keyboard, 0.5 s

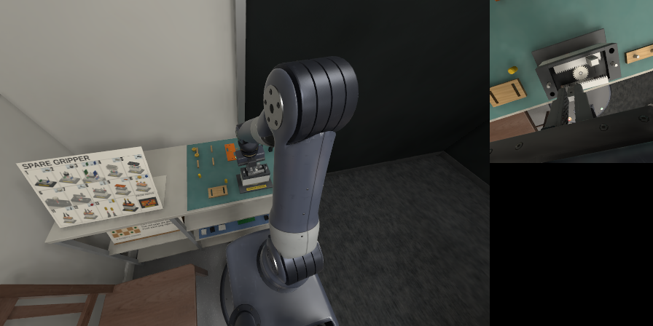R 35 590 429, 10 99 3, 97 -10 22, 12. Base. Head -13 52. Camera 732, 1 79 62, 100 -1 0

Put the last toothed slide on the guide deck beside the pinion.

> d1 f3 k2 j1 x12
